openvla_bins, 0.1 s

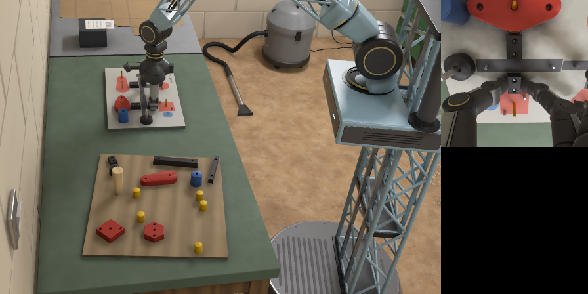R -237 -161 2037, -10 78 61, -13 -62 77, 18, tips 0 -22 176, 30 111 166, 0 19 178, -30 111 167. Base. Camera 2031, 9 -79 -61

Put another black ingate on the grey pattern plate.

128 128 128 128 128 128 5 128 128 128 128 127 129 128 128 128 128 128 128 128 128 128
